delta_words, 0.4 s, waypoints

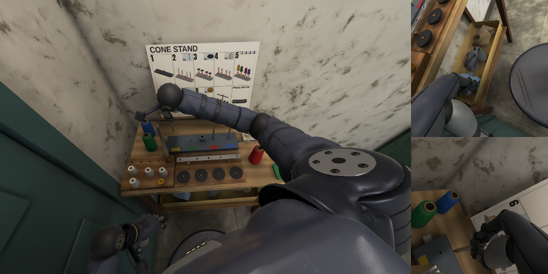R -149 469 462, 12 99 12, -57 -3 82, 0, tips 16 38 124, 24 52 126, 6 54 125, -10 42 59, -22 41 54. L -199 683 56, -14 96 -24, -58 -28 -77, 96, tips 15 12 123, 21 -106 124, 4 -106 125, -13 -107 122, -28 -104 102. Base. Head -33 52. Camera 661, 0 79 61, 100 0 0

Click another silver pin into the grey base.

R right 72 down 55 away 9 tipnear 1 tipleft 1 close 1t500505499i500498500m500496498r500500500l500500500 L right 0 B500500500 E501500
